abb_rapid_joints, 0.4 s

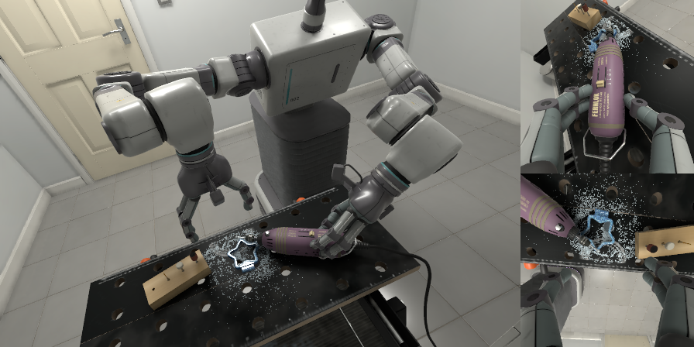R joints -23 108 59 89 -79 99 -84, 614 -453 81, -1 -2 -100, 16 -99 2, 104, tips 0 -61 146, 12 60 147, -12 60 147. L joints 98 -15 -51 56 79 -75 17, 717 -284 35, -10 -73 -68, -78 48 -40, 42, tips 0 30 145, 12 -28 146, -12 -30 146. Torso joints 47. Camera 988 -438 466, -76 17 -63, 34 93 -16
T_ROB_R: MoveAbsJ [-23.4,108.2,58.7,89.1,-79.3,98.7,-84.4], vmax, fine, tool0;
T_ROB_R: g_MoveTo 104.3;
T_ROB_R: Set_thumb [0.0,-61.1,145.7];
T_ROB_R: Set_index [11.5,60.4,146.7];
T_ROB_R: Set_middle [-11.5,60.1,146.9];
T_ROB_L: MoveAbsJ [97.9,-14.9,-51.3,55.7,79.0,-75.3,17.0], vmax, fine, tool0;
T_ROB_L: g_MoveTo 42.1;
T_ROB_L: Set_thumb [0.0,30.4,145.1];
T_ROB_L: Set_index [11.5,-27.7,146.4];
T_ROB_L: Set_middle [-11.5,-29.8,146.4];
Set_torso [47.4];

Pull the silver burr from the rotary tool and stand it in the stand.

T_ROB_R: g_MoveTo 78.6;
T_ROB_R: Set_thumb [0.0,-51.8,145.8];
T_ROB_R: Set_index [11.5,41.2,146.7];
T_ROB_R: Set_middle [-11.5,42.1,146.8];
T_ROB_L: g_MoveTo 27.1;
T_ROB_L: Set_thumb [0.0,8.5,138.6];
T_ROB_L: Set_index [11.5,-11.5,142.0];
T_ROB_L: Set_middle [-11.5,-12.5,141.8];
